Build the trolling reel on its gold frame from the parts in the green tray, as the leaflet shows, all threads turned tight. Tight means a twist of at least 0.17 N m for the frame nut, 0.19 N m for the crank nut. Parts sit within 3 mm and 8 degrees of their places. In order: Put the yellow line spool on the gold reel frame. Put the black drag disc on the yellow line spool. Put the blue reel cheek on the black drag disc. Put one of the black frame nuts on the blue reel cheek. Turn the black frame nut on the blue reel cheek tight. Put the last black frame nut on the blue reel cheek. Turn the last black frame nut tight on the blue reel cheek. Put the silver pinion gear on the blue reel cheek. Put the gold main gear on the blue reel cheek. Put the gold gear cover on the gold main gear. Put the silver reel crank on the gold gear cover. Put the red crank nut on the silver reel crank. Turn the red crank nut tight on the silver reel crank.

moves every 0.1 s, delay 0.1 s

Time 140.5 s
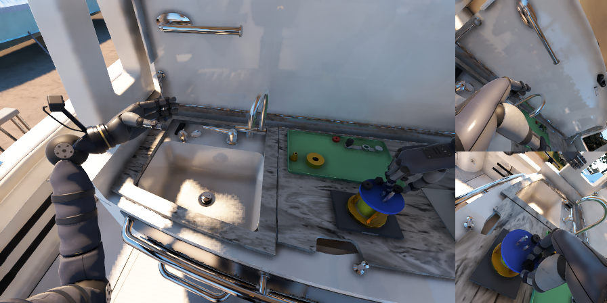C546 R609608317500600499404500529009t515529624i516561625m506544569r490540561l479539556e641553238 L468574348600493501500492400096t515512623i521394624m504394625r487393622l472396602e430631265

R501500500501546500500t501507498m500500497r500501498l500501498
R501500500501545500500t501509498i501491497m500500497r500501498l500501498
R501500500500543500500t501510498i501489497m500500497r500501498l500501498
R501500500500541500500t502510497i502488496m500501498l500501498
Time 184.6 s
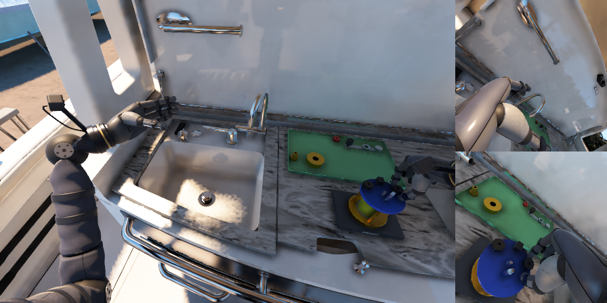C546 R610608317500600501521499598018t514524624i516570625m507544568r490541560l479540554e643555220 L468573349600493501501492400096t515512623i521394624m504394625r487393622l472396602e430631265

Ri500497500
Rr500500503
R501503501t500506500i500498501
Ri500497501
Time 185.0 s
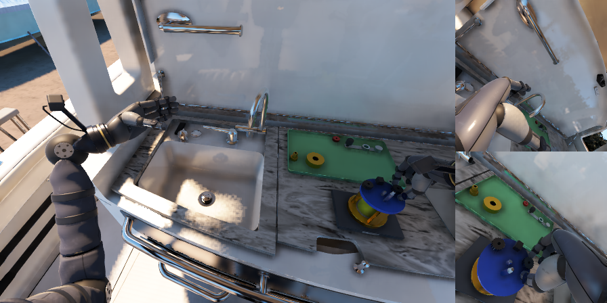C546 R610608317500600500521500598014t514527625i515568625m507543574r490540566l479539560e643555221 L468573349600493501501492400096t515512623i521394624m504394625r487393622l472396602e430631265

Rt501506500i500496500
Rt500507500i500494500
Rt500506500i500494500
Rt501507498i501494498
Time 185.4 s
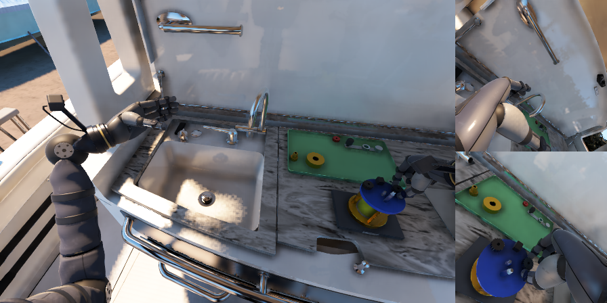C546 R610607317500600500521500598008t515531625i515565626m507543574r490540566l479539560e643555221 L468573349600493501501492400096t515512623i521394624m504394625r487393622l472396602e430631265

Rt502520493i503481493m500501498r500500498l500500498
Rt504531486i506470486m500500497r500500497
Rt504535483i506467484m500500497l501500497
R500503500500501500500m500500497r500500497
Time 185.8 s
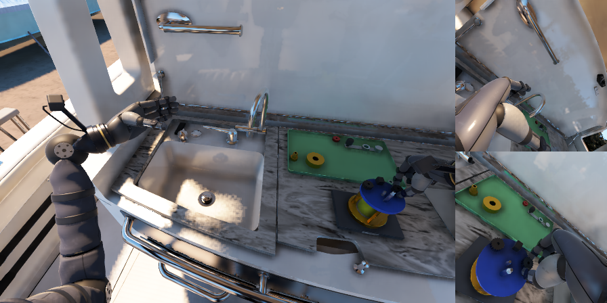C546 R610608317500600500521500598004t515534624i515563625m507543571r490540563l479539558e643555221 L468573349600493501501492400096t515512623i521394624m504394625r487393622l472396602e430631265

R499502500500506500500m500500497r500500497l501501497
R499502501500512500500i506467484m500500497
R499502501500517500500m500500497r500500497l500500498
R499502500499521500500t507533484m500500497l500500498
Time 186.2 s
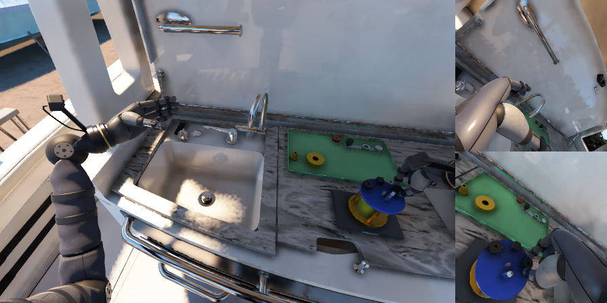C546 R610608317500600501533499594004t512535624i516562625m507544568r490540561l479540555e643555222 L468573349600493501501492400096t515512623i521394624m504394625r487393622l472396602e430631265

R499502500499521500500t509533485m500500497r500501497l500500498e499495519 Le500500500
R500502500500518500500
R499502500500512500500t512532485m500501498r500501498l500501498
R493501501499507500500t508518490i505475487m500501498r500501498
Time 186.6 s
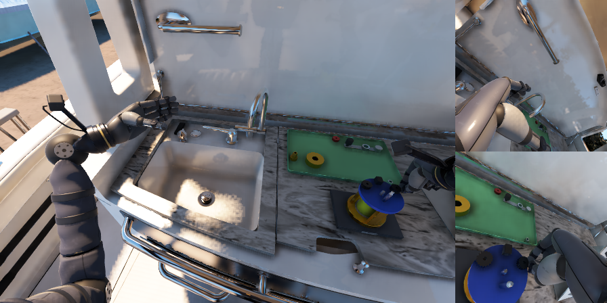C546 R611608316500600501559499581000t512552618i517553622m507544565r490541558l479540553e642554228 L468573349600493501501492400096t515512623i521394624m504394625r487393622l472396602e429631265

R492499500499506500500t507515492
R492499500500506500500t504487507i498509503m499499511r500499509l501498508
R493500500500505500500t505490507
R493500500500505500500 L498500500
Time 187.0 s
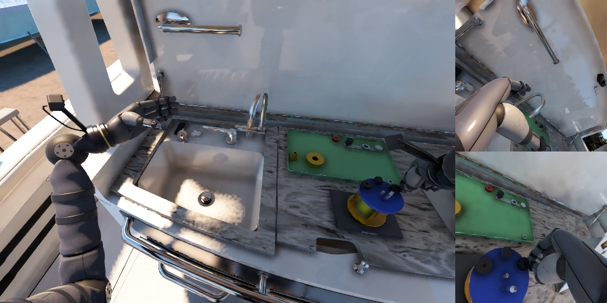C546 R611608316500600501567499574000t510552619i516557624m506543569r490540561l479539556e642554232 L468573349600493501501492400096t515512623i521394624m504394625r487393622l472396602e430631265

R494501500499506500500t506497502i501492498m500500502r500500502l500500501
R494502500499506500500t507510495i504476491m500500497r500500498l500500498
R495502500500506501500t509521487i507466483r500500497
R495501500m500500497r500500497l501500497
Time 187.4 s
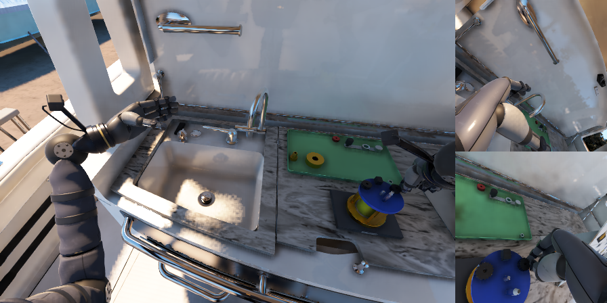C546 R611608316500600501575500566000t509553619i516556624m506544571r490540564l479539558e641553235 L468573349600493501501492400096t515512623i521394624m504394625r487393622l472396602e430631265

Rm500500497r500500497
Rt509517490m500500497r500500497l501501497
Ri505475486m500500497r500500497 L498500499
Rm500500497r500500497l500500498
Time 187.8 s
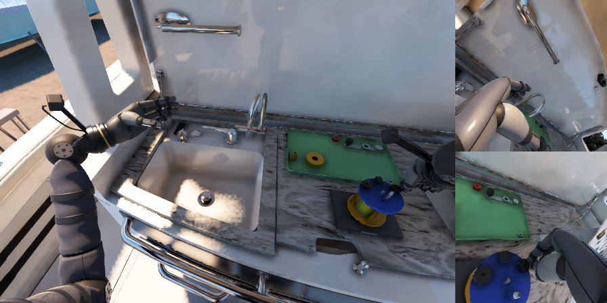C546 R611608316500600501576500565000t509556618i517552623m506546570r490540561l479539555e641553235 L468573349600493501501492400096t515512623i521394624m504394625r487393622l472396602e429631265

R497499499500500500500m500500497r500501497l500500498 L497500499
Rt510516491m500500497
Rl500501498
R495498499m500500497r499501499
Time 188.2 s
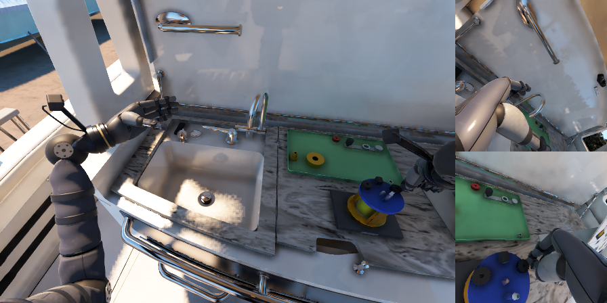C546 R612608316500600501576499565000t509556618i518550623m506547568r490541557l479540552e641553235 L468573348600493501501492400096t515512623i521394624m504394625r487393622l472396602e429631265

Rt509516490i505477487r499501499l500501499
R496497500t508511493i504483491m500500497r500501498l500501499 L498500500
R497492500t505485505i499509504m500496507r500499509l500499508
R501488503500500500500t503484505i500509504m500497506r500499507l500498506
R509489512500502500500t503483504i501511504m500498504
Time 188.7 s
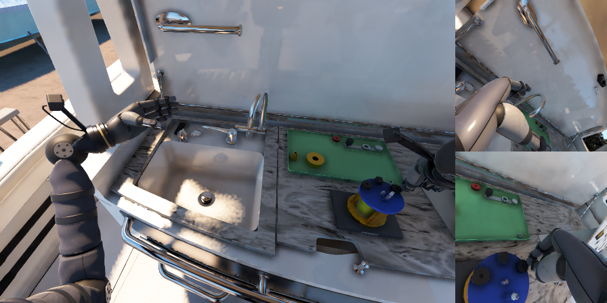C546 R612607317500600501576500565000t507551619i517552624m506545570r490540561l479540555e642553235 L468573349600493501501492400096t515512623i521394624m504394625r487393622l472396602e430631265

R517494521500507500500t503482503i500511502m500499503r500500502l500500502
R522501527500516500500t503486501i499508500r500500502
R523506528500524500500t503490501r500500502l501500502
R521509528500527500500i500502500
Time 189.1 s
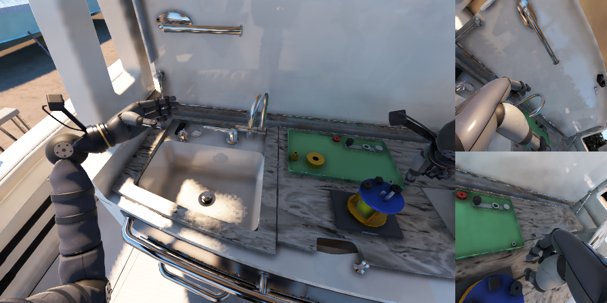C546 R619605325500600500584500554007t512532622i517564627m506544574r490540565l478539558e641552241 L468573349600493501501492400096t515512623i521394624m504394625r487393622l472396602e430631265

R520511526500527499500i500501500r500500501e487498537
R518517523500527499500t501500501
R515522519500526499500
R510527512500522499500i499500500
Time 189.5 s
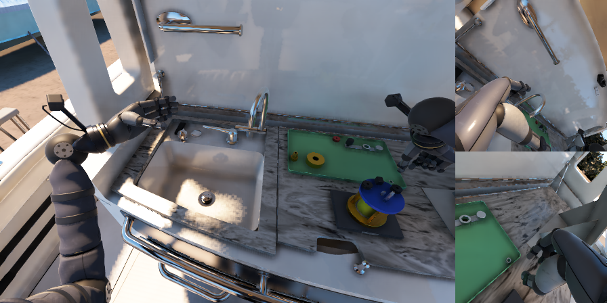C546 R628610336500600500599500516013t514527623i517566626m506544574r490540566l479539560e635552258 L468573349600493501501492400096t515512623i521394624m504394625r487393622l472396602e430631265

R505526506500516500500
R501519502500509500500i499500500
R500511500i499500500
hold
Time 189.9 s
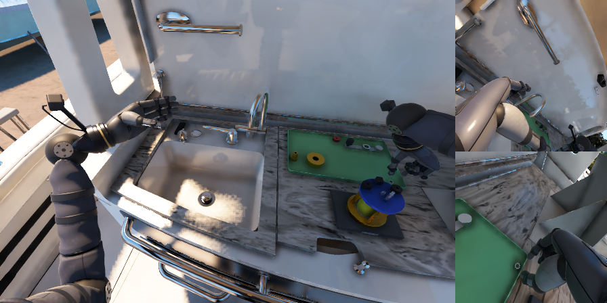C546 R631621339500600499600500490012t514528624i516566626m506544574r490540566l479539560e630557267 L468573349600493501501492400096t515512623i521394624m504394625r487393622l472396602e430631265

hold
R502505500501500500500
R503511500501501500500
R503517500
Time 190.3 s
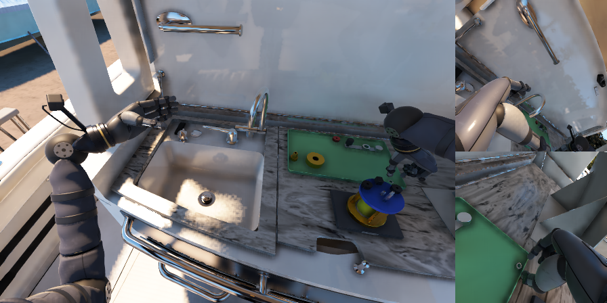C546 R632624340500600500599500490012t514528624i515566626m506544574r490540566l479539560e630559267 L468573349600493501501492400096t515512623i521394624m504394625r487393622l472396602e430631265

R501519501
R500518500
R500513500e498502503
R500507500
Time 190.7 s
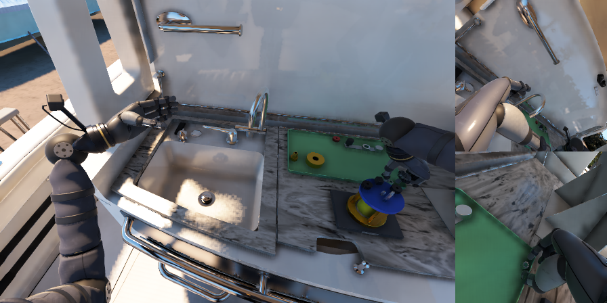C546 R632632340500600500599500489012t514528624i515566626m506544574r490540566l479539560e629561268 L468573349600493501501492400096t515512623i521394624m504394625r487393622l472396602e430631265

hold
hold
Rt501502501i501492500
Rt501503500
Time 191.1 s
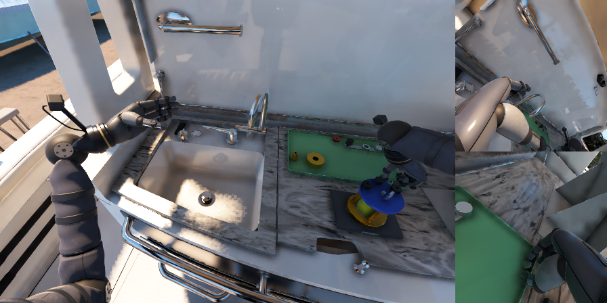C546 R632632340500600501599500489012t514528624i515566626m506544574r490540566l479539560e629561268 L468573349600493501501492400096t515512623i521394624m504394625r487393622l472396602e430631265

Rt501504500i501490500
Rt500504500i501490499
Ri501491498
Rt500504500
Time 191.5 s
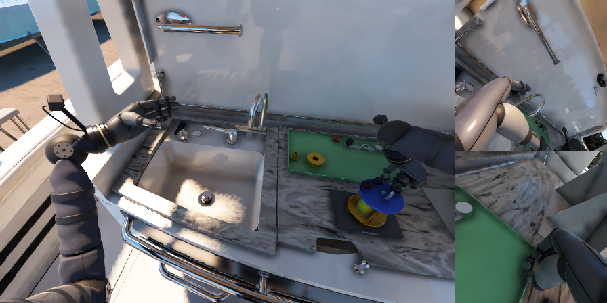C546 R632632340500600501599500489004t515531624i516557627m506544574r490540566l479539560e629561268 L468573349600493501501492400096t515512623i521394624m504394625r487393622l472396602e430631265

Rt501504499i501492498m500500499
Rt501509497i502489496m500500497r500500498l500501498
Rt501512496i502485495r500500497l501500497
Rm500500497
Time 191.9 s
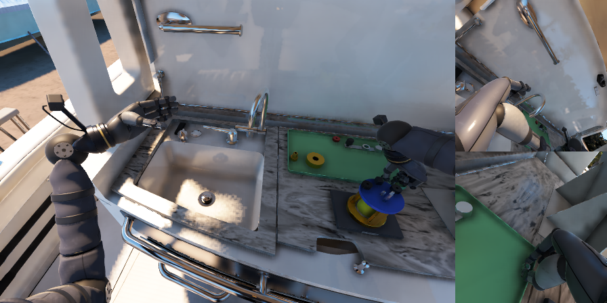C546 R632632340500600501599500489003t515531624i517554626m506544573r490541565l479539559e629561268 L468573349600493501501492400096t515512623i521394624m504394625r487393622l472396602e430631265

Rm500500497r500500497l501500497
Rt501513496m500500497r500500497
Rt501507498i502492497m500500497l500500498
Rt500499502i499506502m500500505r500500505l500500504
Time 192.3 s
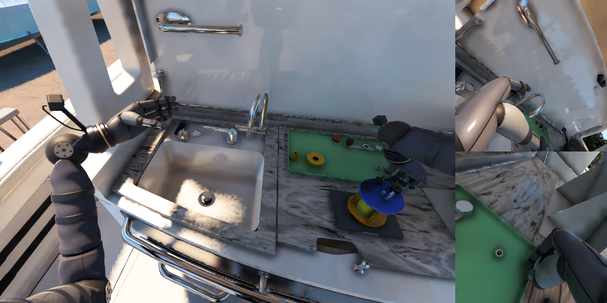C546 R632633340500600500599500489000t515537623i517547624m506544568r490540561l479539555e629561268 L468573349600493501501492400096t515512623i521394624m504394625r487393622l472396602e430631265

Rt500491502i497519502r500500505
Rt500492501i498517502l500500503
Rt500493500i497518500l500500501
Ri499510499
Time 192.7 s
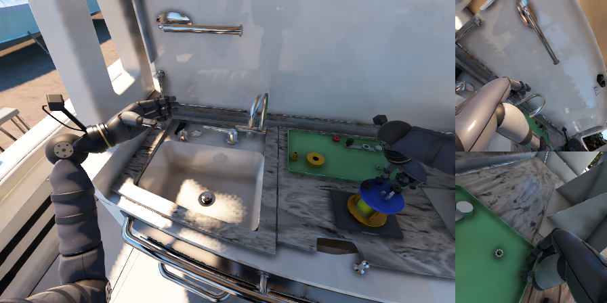C546 R632632340500600501599500489008t515530625i516561626m506544574r490540566l479539559e629561268 L468573349600493501501492400096t515512623i521394624m504394625r487393622l472396602e430631265

Ri499507498
hold
R500496499i499500500
R500490499i500497501
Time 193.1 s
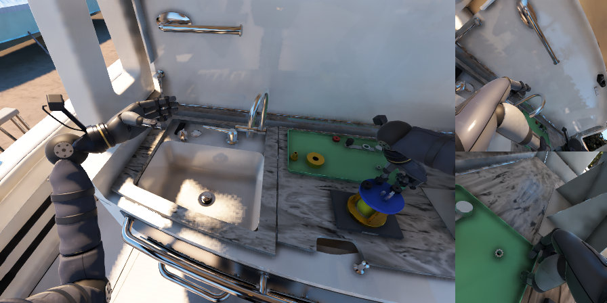C546 R632632340500600500599500489014t515528624i515569624m506544574r490540566l479539559e629561268 L468573349600493501501492400096t515512623i521394624m504394625r487393622l472396602e430631265

R500483500i500496501
R500477500
R500478500
R500485500
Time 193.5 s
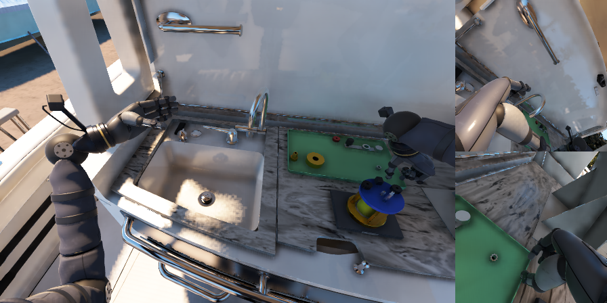C546 R632623340500600501599500489012t515528624i515566625m506544574r490540566l479539559e630558267 L468573349600493501501492400096t515512623i521394624m504394625r487393622l472396602e430631265

R500492500
hold
hold
R499501506500492500500
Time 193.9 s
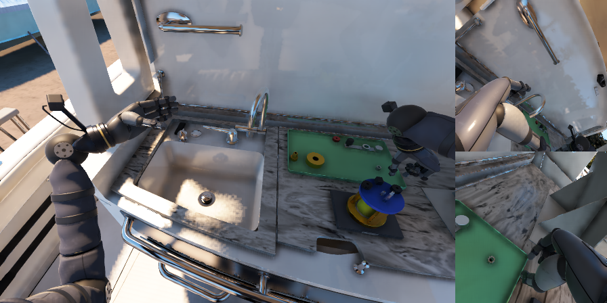C546 R632621340500600500599500489012t515528624i515566625m506544574r490540566l479539559e631557266 L468573349600493501501492400096t515512623i521394624m504394625r487393622l472396602e430631265

R499501511500483500500
R499501510500476500500e506497490
R499500509500471500500e509496484
R499500508501469500500e510497482
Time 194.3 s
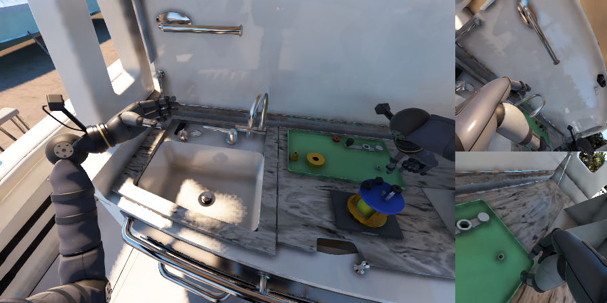C546 R632622344500600500598500518012t515528624i515566625m506544574r490540566l479539559e632557264 L468574349600493501501492400096t515512623i521394624m504394625r487393622l472396602e430631265

R499500508501469500500e509497483
R499500509500469500500
R499501509500469500500
R500501509501469500500
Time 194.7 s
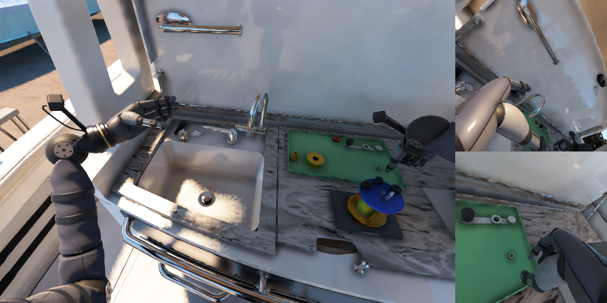C546 R631622348500600500575500566012t515528624i515566625m506544574r490540566l479539559e636556256 L468573349600493501501492400096t515512623i521394624m504394625r487393622l472396602e430631265

R500501508501469500500
R500501508500470500500
R499500509500471501500
R499500510501476501500
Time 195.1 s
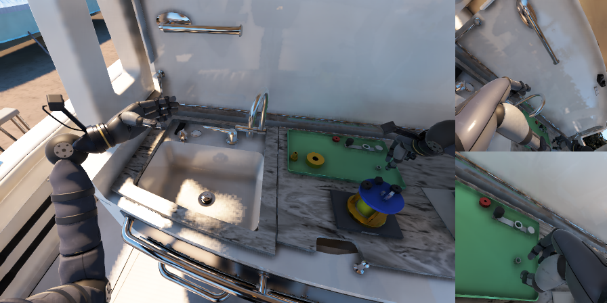C546 R631622352500600500542500591012t515528624i515566625m506544574r490540566l479539559e637556252 L468573349600493501501492400096t515512623i521394624m504394625r487393622l472396602e430631265

R500501510501482500500
R500501506500490500500
R500500502
hold
